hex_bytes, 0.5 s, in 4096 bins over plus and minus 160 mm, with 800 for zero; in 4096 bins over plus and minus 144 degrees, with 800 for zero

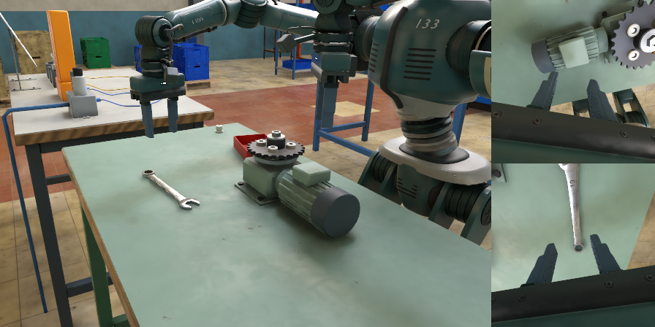R -187 265 880, 0 100 0, -72 0 -69, 50. L 148 196 739, -1 100 0, -1 0 100, 44. Base. Camera 405, 0 37 93, 100 -1 0

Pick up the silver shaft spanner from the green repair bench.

7E982B93E8038028388AB80080080080080080098E800800800
